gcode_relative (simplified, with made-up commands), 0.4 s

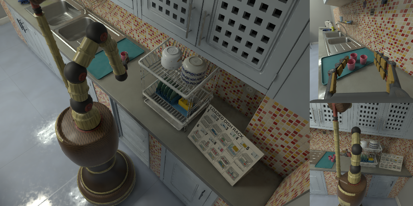R 355 453 244, 16 95 -26, 98 -14 12, 88. Base. Camera 171 -920 1424, 20 58 -79, 95 -32 0

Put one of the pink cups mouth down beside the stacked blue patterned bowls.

G91 G1 X-9.3 Y50.7 Z-77.1 A2.1 B4.0 C12.6 S87.8
